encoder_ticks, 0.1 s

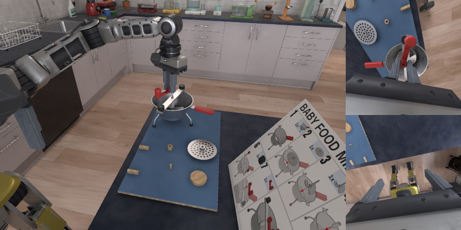R joints 140 28 -99 99 -44 98 -109, 331 -80 1222, 0 0 -100, 0 -100 0, 110. L joints 130 66 -120 80 104 -99 69, 445 448 1090, 0 0 -100, -84 54 0, 19. Torso joints 413. Base. Camera 574 -219 1438, -14 81 -57, 98 18 2
3647,2364,919,3174,1549,3165,807,110,3525,2794,680,2960,3234,919,2829,19,413,0,0,2048

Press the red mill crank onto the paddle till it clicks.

3647,2364,919,3173,1549,3166,807,110,3526,2796,664,2892,3225,918,2915,0,413,0,0,2048
